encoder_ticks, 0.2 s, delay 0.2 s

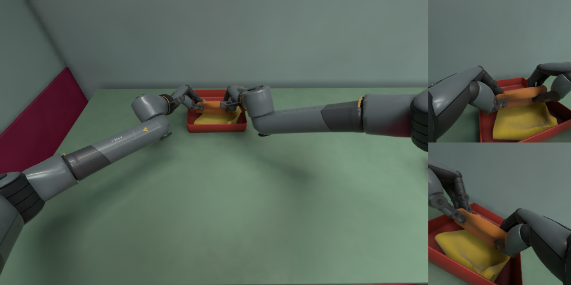R joints 82 49 -104 89 18 -32 113, 720 -51 61, 27 24 -93, 95 5 29, 1, tips 17 40 122, 24 57 124, 6 58 124, -13 52 121. L joints 45 44 -56 87 29 -19 82, 721 51 76, 23 -67 -70, -96 -3 -28, 0, tips 16 -34 125, 24 -50 125, 6 -50 126, -13 -48 121. Torso joints 584. Base. Head 0 49. Camera 128 0 537, 66 0 -75, 0 -100 0
2981,2608,863,3061,2248,1687,3337,1,17,40,122,24,57,124,6,58,124,-13,52,121,2556,2552,1410,3040,2374,1826,2976,0,16,-34,125,24,-50,125,6,-50,126,-13,-48,121,584,0,0,2048,2047,2602

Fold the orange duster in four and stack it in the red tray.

2985,2612,860,3066,2257,1692,3330,26,17,22,124,26,73,125,6,73,124,-15,74,122,2551,2555,1415,3049,2371,1816,2981,21,17,-22,123,26,-69,126,6,-70,125,-15,-75,123,584,0,0,2048,2047,2602
